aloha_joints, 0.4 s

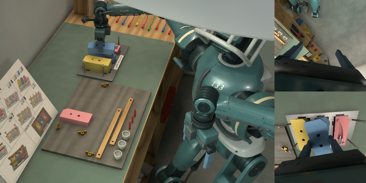R joints 88 102 -93 78 -89 85 6, 273 -674 98, 0 0 -100, -50 -87 0, 56. L joints -10 129 39 117 -45 92 -135, 323 262 345, 0 0 -100, 0 100 0, 110. Torso joints 404. Base. Camera 879 947 1336, -34 -67 -66, -91 42 4
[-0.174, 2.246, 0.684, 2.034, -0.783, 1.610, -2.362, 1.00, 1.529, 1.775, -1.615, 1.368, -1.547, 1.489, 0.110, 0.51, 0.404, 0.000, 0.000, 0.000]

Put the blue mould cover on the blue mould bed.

[-0.173, 2.245, 0.683, 2.035, -0.784, 1.610, -2.362, 1.00, 1.499, 1.766, -1.686, 1.326, -1.513, 1.394, 0.242, 0.42, 0.404, 0.000, 0.000, 0.000]
